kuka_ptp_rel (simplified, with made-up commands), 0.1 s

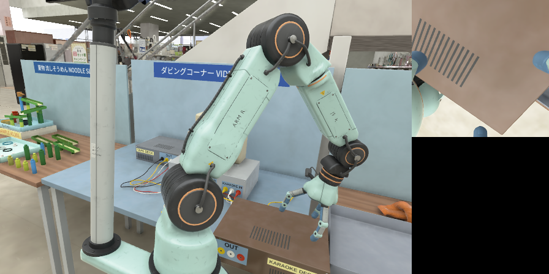R joints 47 20 118 20 52 26, 276 -236 174, -1 29 -96, 3 -96 -29, 118, tips 0 -67 147, 58 33 147, -58 33 147. Torso joints 295. Base. Camera -441 -229 622, 87 40 -29, 43 -90 4

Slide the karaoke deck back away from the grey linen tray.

PTP_REL {A1 0.10, A2 0.13, A3 -0.15, A4 0.00, A5 0.09, A6 -0.09}
GRIP(118.7)
SET_base({forward 0.0, left -12.7, turn_left -0.03})
